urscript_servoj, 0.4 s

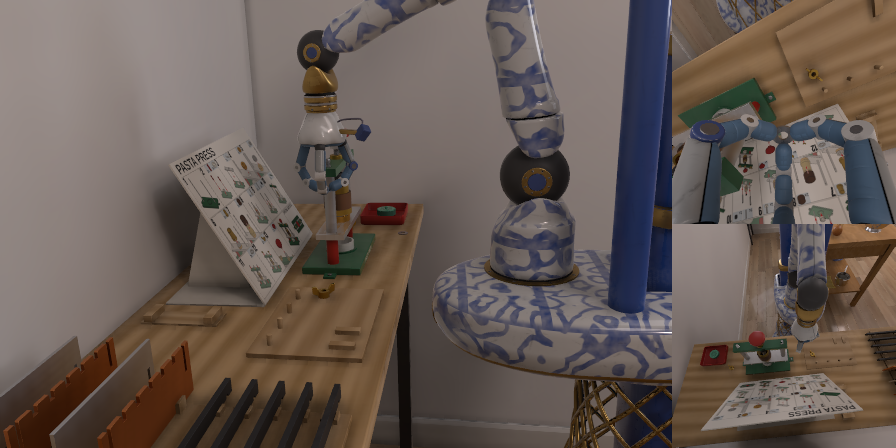R joints 2 5 -5 113 1 62 -41, 428 -44 986, 1 0 -100, 83 55 1, 17, tips 0 -17 132, 14 8 133, -15 8 133. Torso joints 462. Base. Camera 207 1108 1273, 17 -94 -29, -99 -16 -5
servoj([0.0429, 0.0837, -0.0833, 1.9665, 0.0127, 1.0827, -0.7192])
rq_move(224)
set_thumb([0.000, -0.017, 0.132])
set_index([0.014, 0.008, 0.133])
set_middle([-0.015, 0.008, 0.133])
set_torso([0.462])
set_base([0.000, 0.000, 0.0000])

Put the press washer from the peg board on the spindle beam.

servoj([0.1402, 0.0966, -0.1625, 1.7429, 0.0190, 1.3011, -0.8133])
rq_move(250)
set_thumb([0.000, -0.015, 0.131])
set_index([0.009, 0.005, 0.130])
set_middle([-0.010, 0.006, 0.130])
set_base([0.000, 0.000, -0.0002])
